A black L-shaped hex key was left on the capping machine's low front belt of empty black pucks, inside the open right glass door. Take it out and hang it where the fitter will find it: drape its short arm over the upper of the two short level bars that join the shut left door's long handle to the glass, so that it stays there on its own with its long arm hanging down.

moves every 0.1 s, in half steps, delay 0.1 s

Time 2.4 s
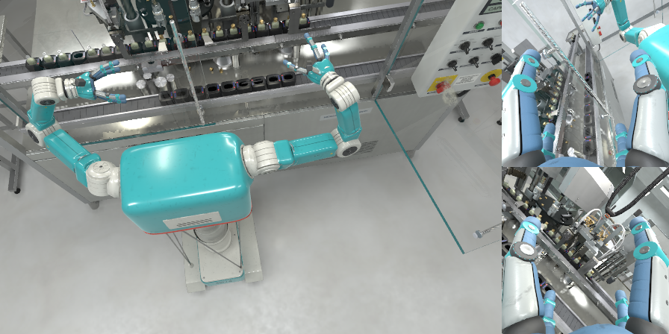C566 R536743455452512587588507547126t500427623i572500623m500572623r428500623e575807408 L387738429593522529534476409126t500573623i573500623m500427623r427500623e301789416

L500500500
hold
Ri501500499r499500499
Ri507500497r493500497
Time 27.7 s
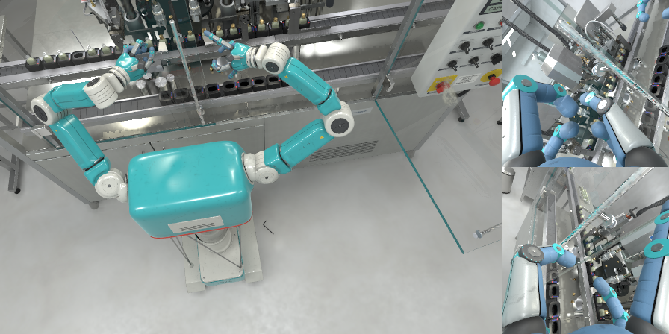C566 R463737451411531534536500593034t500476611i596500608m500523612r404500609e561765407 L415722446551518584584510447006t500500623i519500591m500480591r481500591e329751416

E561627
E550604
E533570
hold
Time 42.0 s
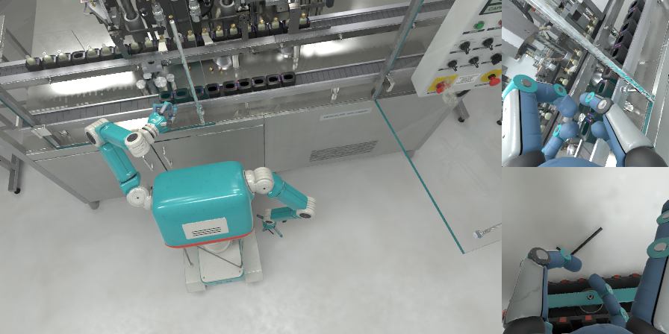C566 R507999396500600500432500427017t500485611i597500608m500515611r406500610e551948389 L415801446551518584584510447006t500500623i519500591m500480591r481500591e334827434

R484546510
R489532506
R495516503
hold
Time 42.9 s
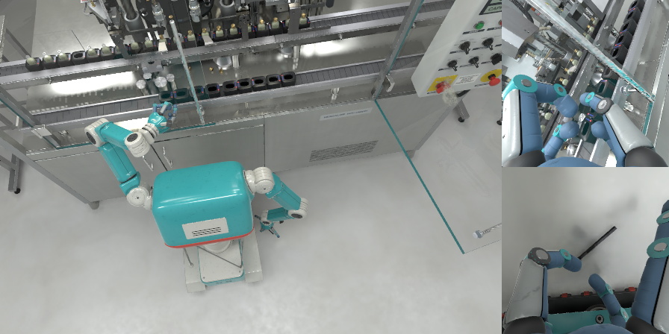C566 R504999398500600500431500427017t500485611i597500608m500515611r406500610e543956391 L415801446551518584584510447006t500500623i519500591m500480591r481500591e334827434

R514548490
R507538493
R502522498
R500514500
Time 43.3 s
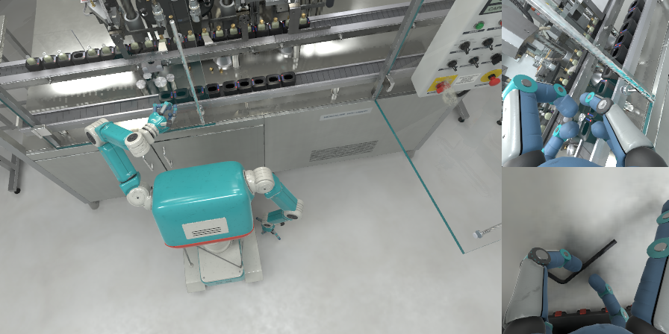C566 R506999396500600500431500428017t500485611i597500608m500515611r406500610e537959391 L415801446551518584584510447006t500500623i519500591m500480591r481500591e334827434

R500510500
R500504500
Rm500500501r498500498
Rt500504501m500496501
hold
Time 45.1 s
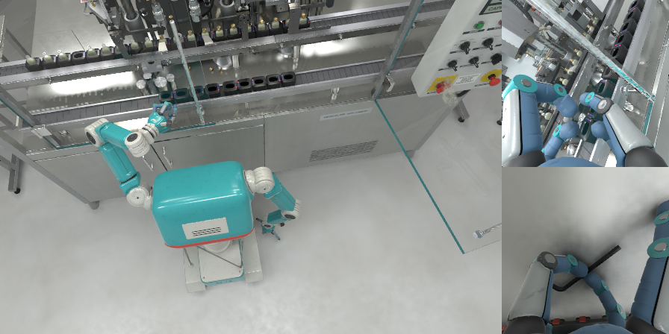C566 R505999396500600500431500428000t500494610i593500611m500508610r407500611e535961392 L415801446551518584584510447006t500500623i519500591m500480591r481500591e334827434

hold
R502498500
R502496500i495500504r506500505
R500496500
R500496498i495500504
R502496498
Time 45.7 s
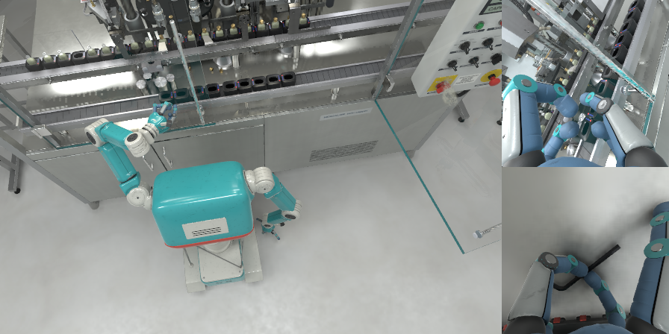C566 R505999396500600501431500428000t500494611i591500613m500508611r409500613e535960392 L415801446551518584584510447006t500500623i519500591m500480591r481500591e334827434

Ri494500504
hold
R500498500
R500490500i494500504
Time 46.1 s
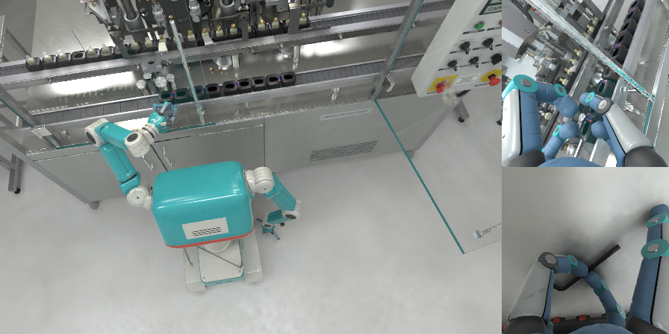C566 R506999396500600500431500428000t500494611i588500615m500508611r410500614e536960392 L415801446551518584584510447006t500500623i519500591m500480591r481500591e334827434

R500482500
R500474500i495500503
R498468502
R500466500
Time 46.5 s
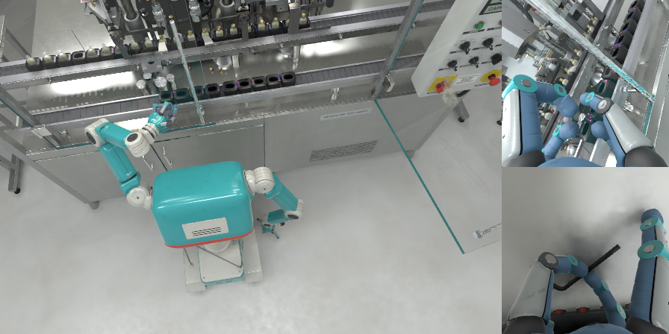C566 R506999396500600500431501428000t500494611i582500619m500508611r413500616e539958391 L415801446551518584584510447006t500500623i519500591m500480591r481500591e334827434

R500468498i498500501
R500480500
hold
hold
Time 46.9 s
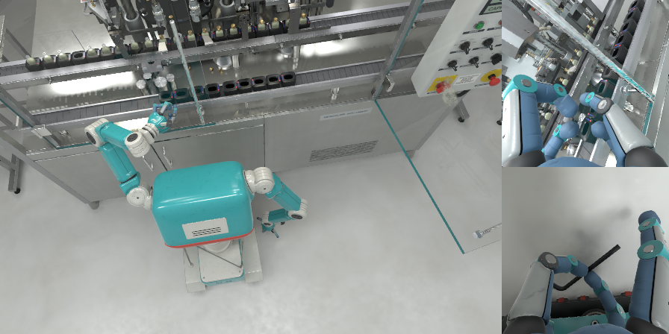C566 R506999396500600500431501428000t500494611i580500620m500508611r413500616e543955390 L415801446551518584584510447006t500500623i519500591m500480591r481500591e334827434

R500496500
R500494502 L500494498502500500500
R500490502e500492502 L501486496e497490495
R500482502e500486502 L501480494e497482491
R500476502e500478502 L501474494e495476491
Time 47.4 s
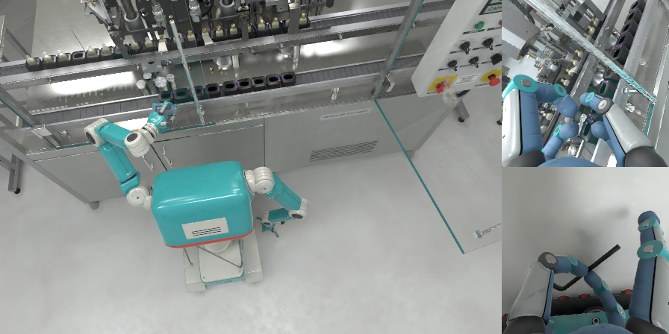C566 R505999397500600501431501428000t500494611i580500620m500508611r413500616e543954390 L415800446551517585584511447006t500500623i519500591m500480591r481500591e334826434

R500470502e500472500 L500470498e495472491
R500464502502500500500e498466498 L501462496e494466489
R500458500e500462498 L501458496e494462487
R500452500e504458499 L501452496502500500500e496460487
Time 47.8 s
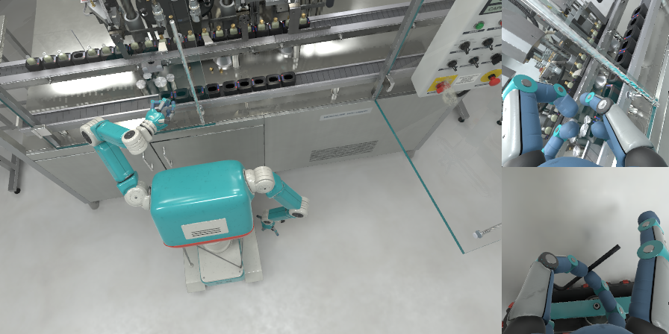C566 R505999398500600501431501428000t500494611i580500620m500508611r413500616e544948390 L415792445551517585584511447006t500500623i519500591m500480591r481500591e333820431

R500446500e507456497 L500446498e498458486
R500448500e507456497 L500446498e498458486
R500454500e502460498 L500454498e496460487
R500456500e500460498 L500456500e496462489
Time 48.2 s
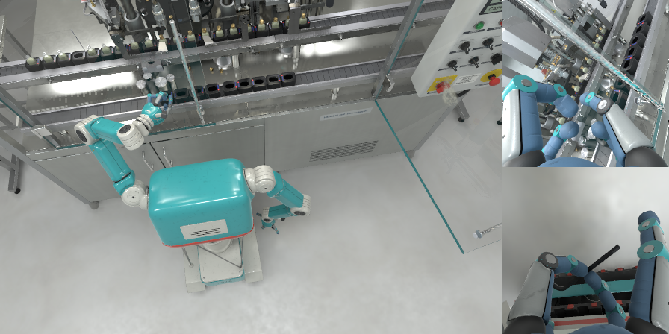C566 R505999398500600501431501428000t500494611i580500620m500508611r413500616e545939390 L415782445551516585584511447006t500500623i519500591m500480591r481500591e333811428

R500456500e500460498 L500456498e496462489
R500456498e500460498 L500456498e496462489
R500460498e498462498 L500460498e496462489
R500458500e498462498 L500458498e496462489
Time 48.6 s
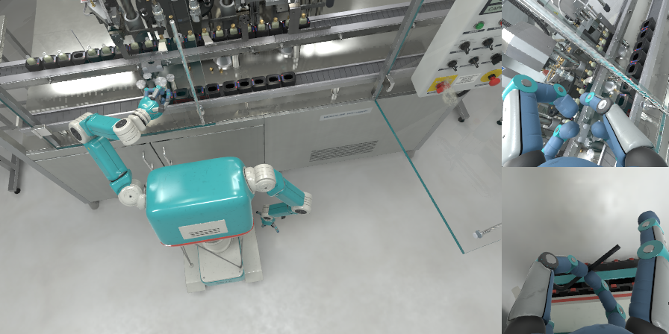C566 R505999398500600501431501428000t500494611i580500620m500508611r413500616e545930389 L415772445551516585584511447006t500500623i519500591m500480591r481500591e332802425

R500458500e498462498 L500458498e496462489
R500456500e500460498 L498456500e495462491
R500458500e498460500 L498458500e495462491
R500456500e500458500 L500456500e498460489
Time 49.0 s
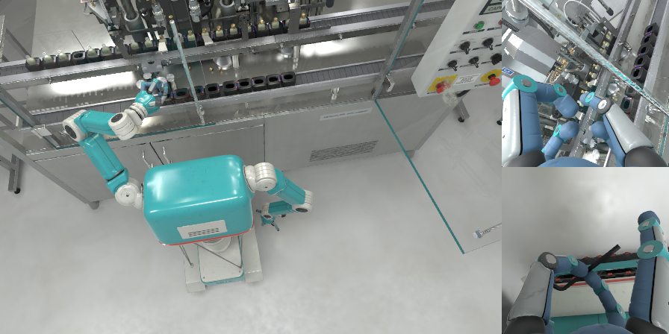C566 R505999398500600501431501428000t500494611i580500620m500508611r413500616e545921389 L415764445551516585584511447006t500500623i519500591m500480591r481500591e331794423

R500456498e500460498 L500456498e498460489
R500458498e500460498 L500458498e497462491
R500456498e500460498 L500456500e499462492
R500456498e500460498 L500456500e499460492
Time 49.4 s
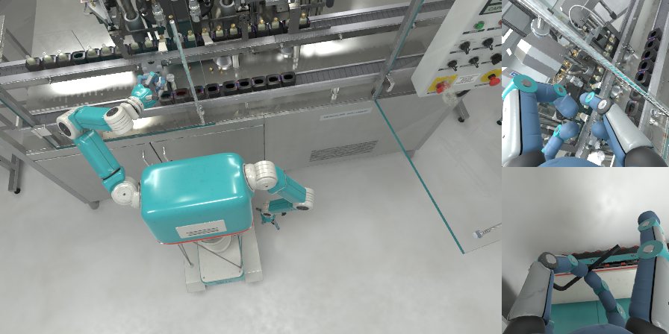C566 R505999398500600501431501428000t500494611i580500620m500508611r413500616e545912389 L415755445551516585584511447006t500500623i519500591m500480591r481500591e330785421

R500458498e500460498 L500458500e497462491
R500458500e498462500 L500460500e497462491
R500458500e498460500 L500460500e497462491
R502456498e500458498 L500456500e499460492
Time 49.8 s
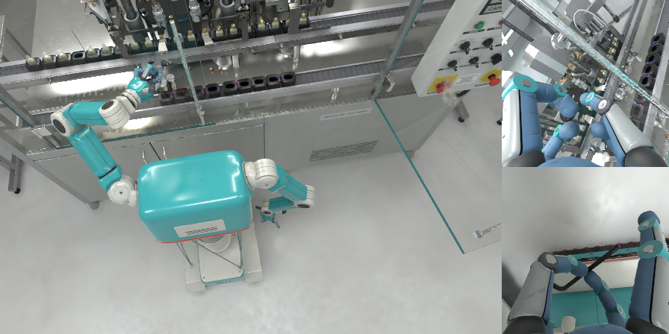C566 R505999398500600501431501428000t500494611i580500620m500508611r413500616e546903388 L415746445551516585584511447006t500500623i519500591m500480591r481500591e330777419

R500456498e500460498 L500456500e499460494
R500458500e498460500 L500458500e499462494
R500458500e498460500 L500456500498500500500e499460494
R500458498e498460500 L500458498e499460494
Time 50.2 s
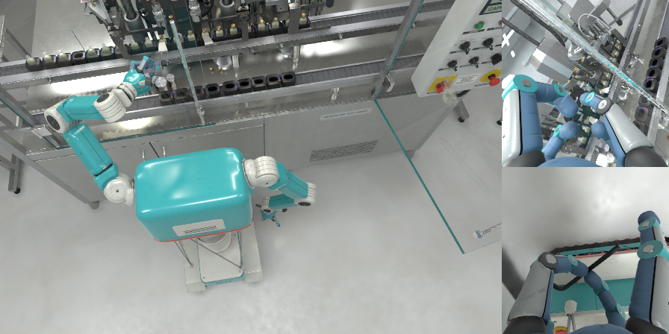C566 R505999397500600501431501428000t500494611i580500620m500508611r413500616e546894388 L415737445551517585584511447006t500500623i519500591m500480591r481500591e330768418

R500456498e498460500 L500458498e499462494
R500456500e500460500 L500456500e499462494
R500458500e498462500 L500458500e497462495
R500456498e498460498 L500458500e499462496
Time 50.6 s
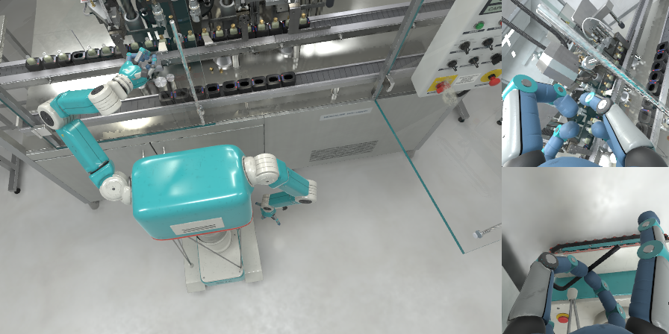C566 R506997397500600501431501428000t500494611i580500620m500508611r413500616e546885388 L415728445551517585584511447006t500500623i519500591m500480591r481500591e329759416

R498456498e498460498 L500458500e499460496
R500456498498500500500e500458500 L500456500e499460496
R500460498e498460502 L500458500e497462495
R500456498e500460500 L500456500e499460496
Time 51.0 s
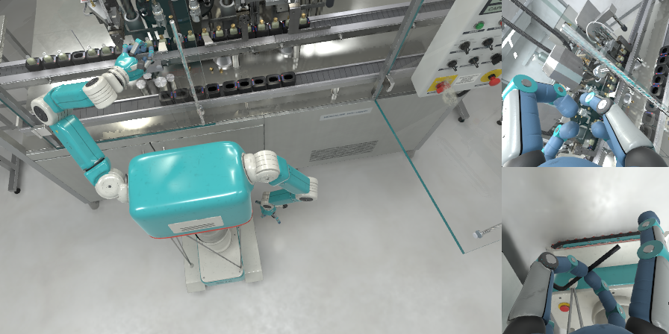C566 R505988397500600501431501428000t500494611i580500620m500508611r413500616e545876387 L415719446551517585584511447006t500500623i519500591m500480591r481500591e329751415

R500458500e500460500 L500458500e499462496
R500460498e500460500 L500460500e498462498
R500458498e498460500 L500460500e498462498
R500458500e498460500 L500460500e498462498
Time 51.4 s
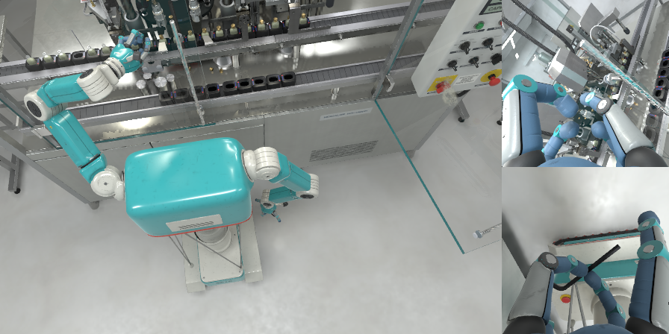C566 R505980397500600501431501428000t500494611i580500620m500508611r413500616e545867388 L415710446551517585584511447006t500500623i519500591m500480591r481500591e329742414

R500462498e496462501 L500462500e498462498
R500468498e492466501 L500468500e496466499
R500474500e492472501 L498474500e496472499
R500480500e496482501 L498480500e498482500
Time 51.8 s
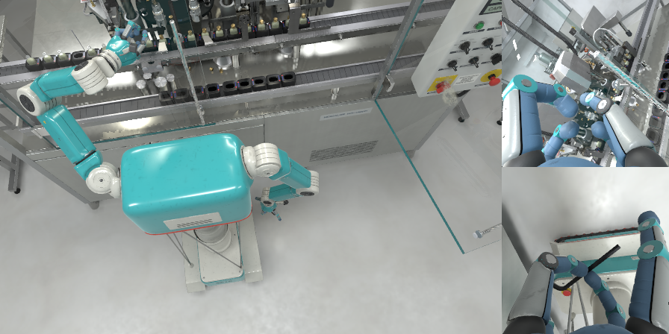C566 R506972396500600500431501428000t500494611i580500620m500508611r413500616e545859388 L415703446551517585584511447006t500500623i519500591m500480591r481500591e328734414

R500488500e500490502 L500486500e500490500
R500492500
hold
hold
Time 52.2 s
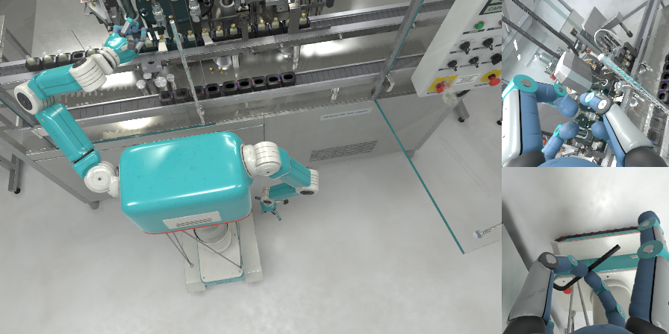C566 R505970396500600500431501428000t500494611i580500620m500508611r413500616e544856388 L415702446551517585584511447006t500500623i519500591m500480591r481500591e328731414

hold
E494491
L500498498 E479468
E457435
E435402
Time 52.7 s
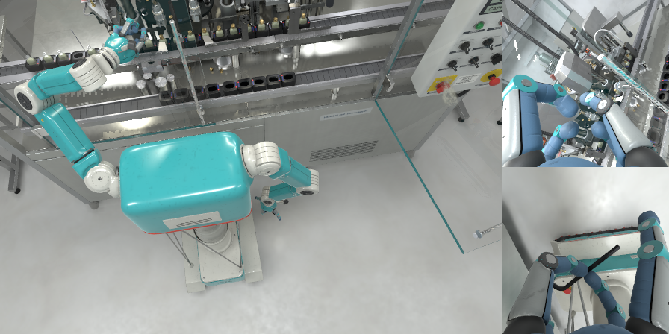C566 R506970396500600500431501428000t500494611i580500620m500508611r413500616e544856388 L415702446551517585584511447006t500500623i519500591m500480591r481500591e328731414

E418376
E409363
E409364
E420380
